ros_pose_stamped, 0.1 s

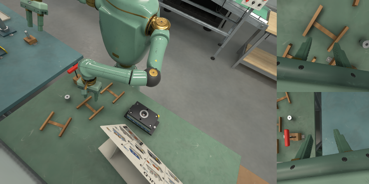R 465 -272 311, 46 8 -88, 18 -98 0, 51. L 531 126 103, 16 6 -99, 30 -95 -1, 52. Base. Camera 772 482 798, -52 -20 -83, -54 83 14
right_pose: {position: {x: 0.4648, y: -0.2723, z: 0.3107}, orientation: {x: -0.967, y: -0.088, z: -0.240, w: 0.021}}
right_gripper: {position: 0.0507}
left_pose: {position: {x: 0.5306, y: 0.1261, z: 0.1028}, orientation: {x: -0.985, y: -0.149, z: -0.085, w: 0.017}}
left_gripper: {position: 0.0517}
base: {forward: 0.0000, left: 0.0000, turn_left: 0.000}

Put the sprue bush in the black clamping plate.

right_pose: {position: {x: 0.4647, y: -0.2723, z: 0.3108}, orientation: {x: -0.967, y: -0.088, z: -0.240, w: 0.022}}
left_pose: {position: {x: 0.5485, y: 0.0745, z: 0.1008}, orientation: {x: -0.994, y: -0.042, z: -0.101, w: 0.003}}
